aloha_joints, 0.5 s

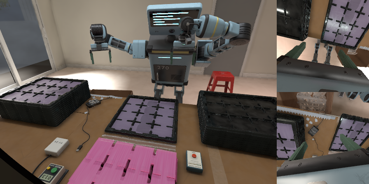R joints 44 106 13 111 115 -96 2, 396 -454 297, 14 8 -99, -39 92 2, 110. L joints 154 27 -88 104 121 -99 80, 424 86 320, 0 0 -100, 0 -100 0, 110. Torso joints 311. Camera 1316 62 560, -86 -24 -45, -25 97 -3
[2.694, 0.477, -1.530, 1.812, 2.114, -1.724, 1.391, 1.00, 0.760, 1.856, 0.234, 1.941, 2.012, -1.683, 0.040, 1.00, 0.311]

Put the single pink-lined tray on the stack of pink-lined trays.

[2.694, 0.477, -1.530, 1.812, 2.114, -1.725, 1.391, 1.00, 1.132, 1.519, -0.148, 2.084, 1.757, -1.639, -0.431, 1.00, 0.312]
